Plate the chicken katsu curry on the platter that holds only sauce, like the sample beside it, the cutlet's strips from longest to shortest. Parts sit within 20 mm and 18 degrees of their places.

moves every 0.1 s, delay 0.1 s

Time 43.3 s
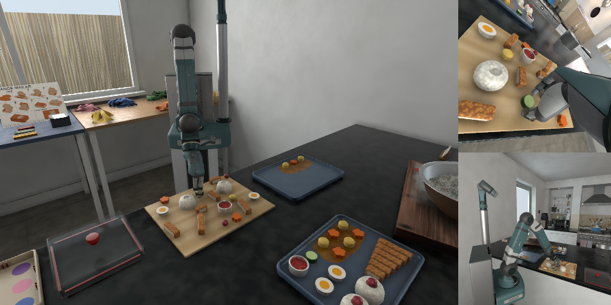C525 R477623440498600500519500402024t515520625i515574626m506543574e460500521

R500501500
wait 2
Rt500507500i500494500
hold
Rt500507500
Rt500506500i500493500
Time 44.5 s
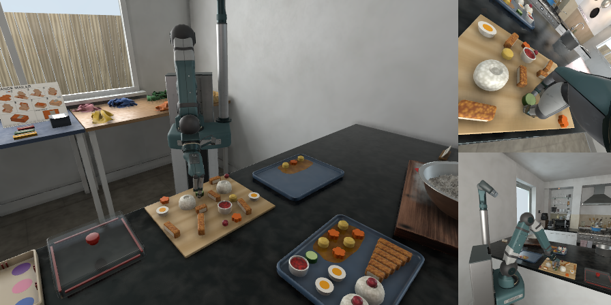C525 R477623440498600499519500402013t515527625i515568626m506543574e460501521

R500489501m500500497
R502478501500499500500
R515470508500496500500i500495499m500500497
R531471516500492500500
R545482523500488500500
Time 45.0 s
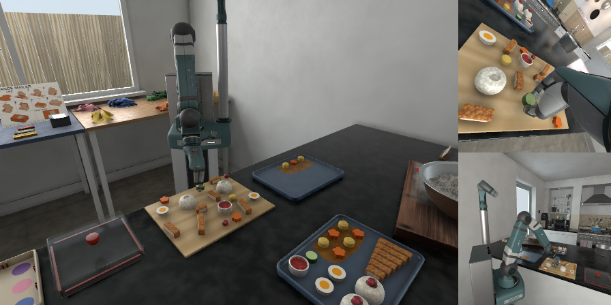C525 R481614442498600500523500403012t515528625i515567625m506543569e460497531

R554495527500485500500
R559501530500484500500
R560502530500484500500
R560502532500483500500
R561502532501483500500
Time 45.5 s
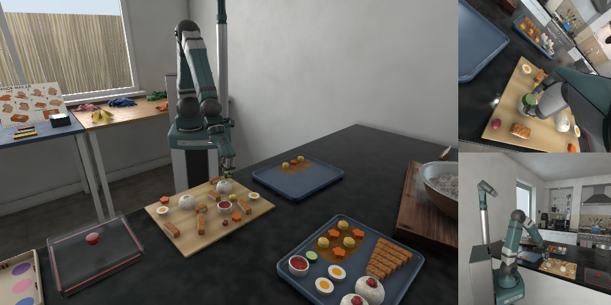C525 R505611455497600498545500411012t515528625i515568625m506543568e464496536

R561502532501484499500
R561503532500484499500
R561502532500484499500
R559502532501485499500
R551501527501488499500
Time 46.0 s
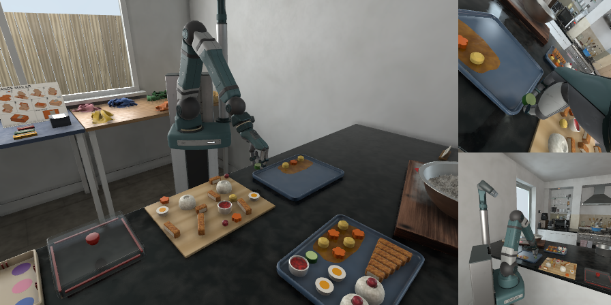C525 R534612470498600498569500428012t515528625i515568625m506543568e472497536

R539501522500491499500
R523501514500494499500
R510501507
hold
hold
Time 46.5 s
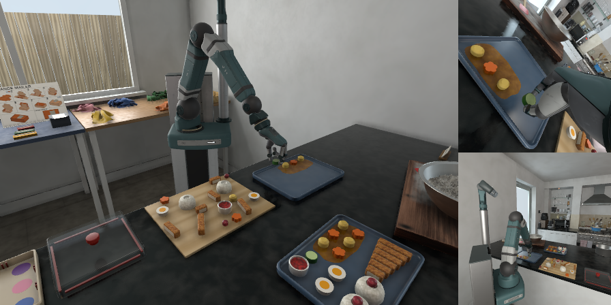C525 R550613479498600498579500438012t515528625i515568625m506543568e478499536

hold
hold
hold
R501500500
hold
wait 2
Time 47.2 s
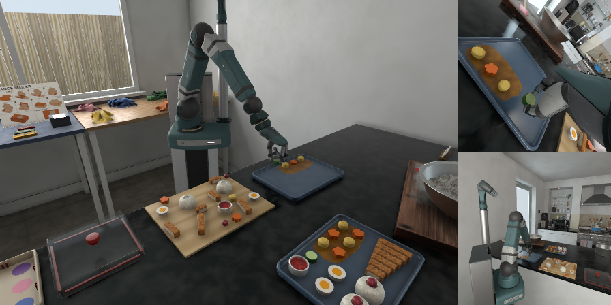C525 R551613479499600498579500438012t515528625i515568625m506543568e478499536

R500509500
R500518500
R499523500
R499522500
R499515500
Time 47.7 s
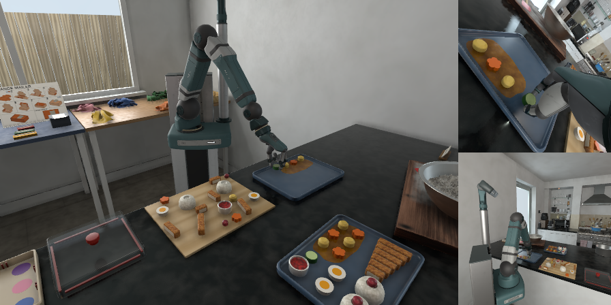C525 R551621479499600498579500438012t515528625i515568625m506543568e483502532

R500507500
hold
R499500500
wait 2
Rt500504499i500496499
Rt500501500i500499500
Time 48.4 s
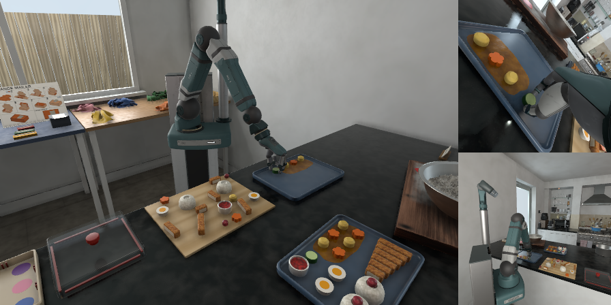C525 R551623479499600498579500438012t515528625i515568625m506543568e484502531

Rt500499500i500501500
Rt500497500i500503500
Rt500496500i500504500
hold
Rt500497500i500501500m500500502
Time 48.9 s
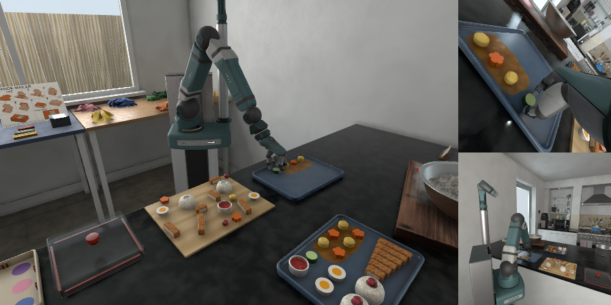C525 R551623479499600498579500438016t515525625i515570625m506543568e484502531

Rm500500504
Rm500500505
Rm500500502
R500497500m500500502
R500485500
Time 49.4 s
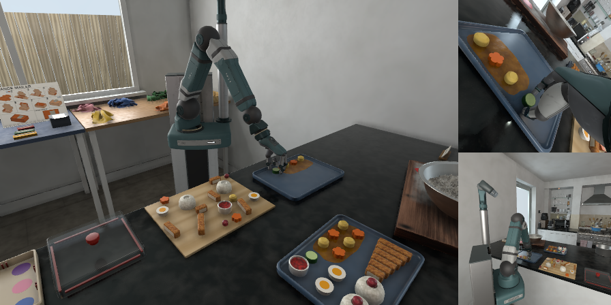C525 R551623479499600498579500438020t515523625i515572626m506543572e483502531

R497473497500501500500m500501502
R484470482500506500500
R469474466500511500500
R458484453500515500500
R453493447500516500500
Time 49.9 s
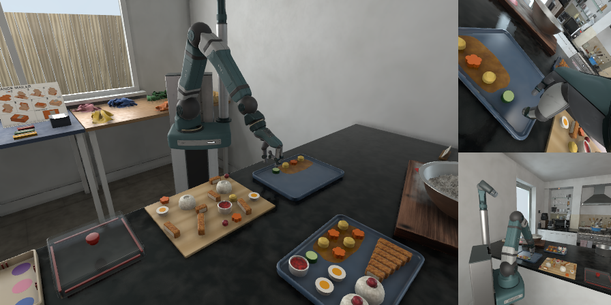C525 R541610467499600498570500428020t515523625i515572626m506544574e474498534

R451498444500517500500
R450499444500516501500
R448499443500516501500
R448499444499515500500
R448500444499515500500
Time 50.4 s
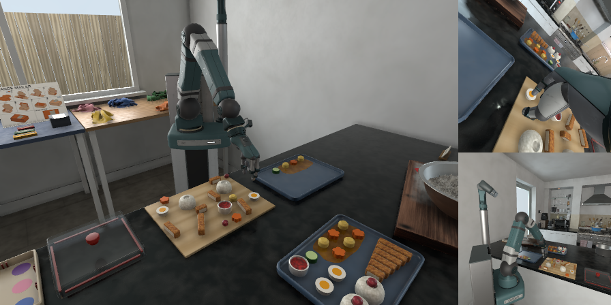C525 R519609442499600500548500413020t515523625i515572626m506544574e471500527

R449500445500514500500
R455499452500511501500
R464499462499508501500
R478500478499505500500
hold
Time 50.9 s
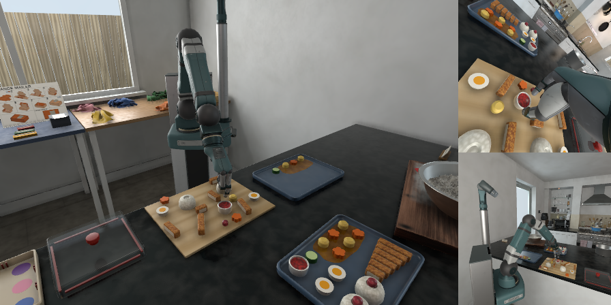C525 R498609419498600500530500405020t515523625i515572626m506544574e467504515

hold
R498500500
hold
hold
R504504497500499500500t500489500i500510500
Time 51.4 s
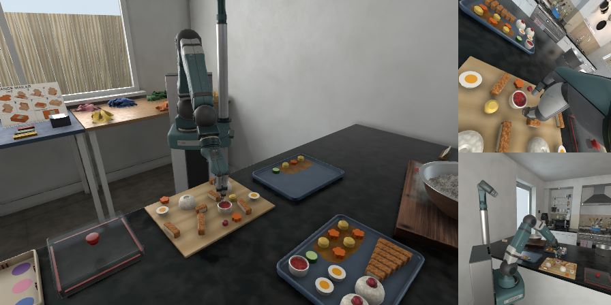C525 R497609418498600499529500404020t515523625i515572626m506544574e466505514

R508509494
R509518493500499500500
R506523494500499500500
R503523498
R501518499
